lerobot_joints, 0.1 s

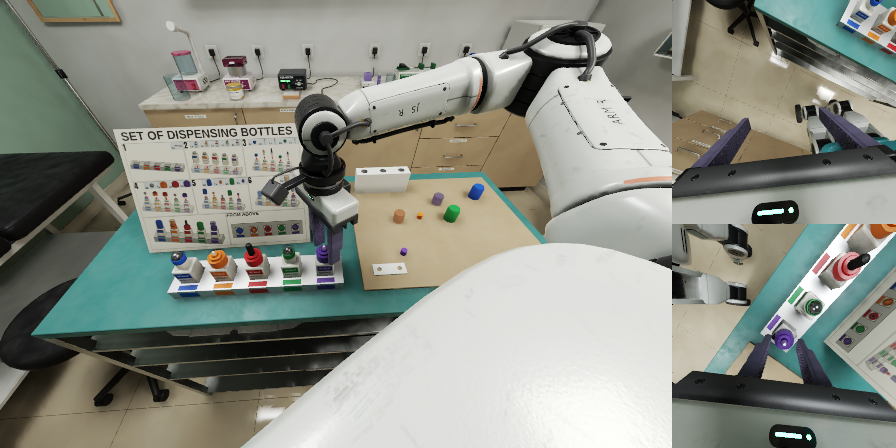R joints 112 50 -110 121 -80 81 158, 384 -202 102, 0 0 -100, 100 -2 0, 47. L joints 122 71 -90 121 115 -110 55, 330 310 250, 0 0 -100, 0 -100 0, 128. Torso joints 370. Base. Head -36 46. Camera 135 -47 480, 56 -41 -72, -59 -81 0
{"right_j1.pos": 111.6, "right_j2.pos": 50.3, "right_j3.pos": -110.0, "right_j4.pos": 120.5, "right_j5.pos": -79.7, "right_j6.pos": 80.6, "right_j7.pos": 158.2, "right_grip.pos": 37, "left_j1.pos": 121.7, "left_j2.pos": 70.7, "left_j3.pos": -89.8, "left_j4.pos": 120.6, "left_j5.pos": 115.4, "left_j6.pos": -109.9, "left_j7.pos": 54.6, "left_grip.pos": 100, "t1.pos": 370.1, "forward.pos": 0.0, "left.pos": 0.0, "turn_left.pos": 0.0, "pan.pos": -35.9, "tilt.pos": 46.0}

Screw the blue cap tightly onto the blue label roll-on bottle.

{"right_j1.pos": 113.2, "right_j2.pos": 56.2, "right_j3.pos": -109.2, "right_j4.pos": 120.3, "right_j5.pos": -78.8, "right_j6.pos": 84.0, "right_j7.pos": 146.7, "right_grip.pos": 39, "left_j1.pos": 121.7, "left_j2.pos": 70.6, "left_j3.pos": -89.7, "left_j4.pos": 120.6, "left_j5.pos": 115.5, "left_j6.pos": -109.9, "left_j7.pos": 54.7, "left_grip.pos": 100, "t1.pos": 370.1, "forward.pos": -0.2, "left.pos": 0.0, "turn_left.pos": 0.0, "pan.pos": -35.9, "tilt.pos": 46.0}
